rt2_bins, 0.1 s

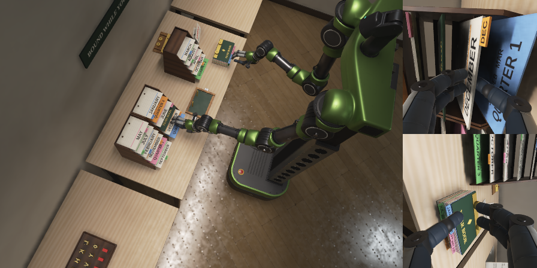R 479 -343 130, 83 -2 -56, 56 -1 83, 18, tips 0 -18 145, 12 17 147, -12 17 147. L 690 181 90, 93 -3 -37, -37 1 -93, 7, tips 0 13 145, 12 -12 147, -12 -12 147. Base. Camera 434 808 1723, 5 -35 -94, -94 -32 7

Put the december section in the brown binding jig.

0 141 139 124 128 123 129 218 128 128 128 128 128 128 128 128 128 128 128 129 127 116 128 255 128 126 128 128 129 128 128 129 128 128 128 128
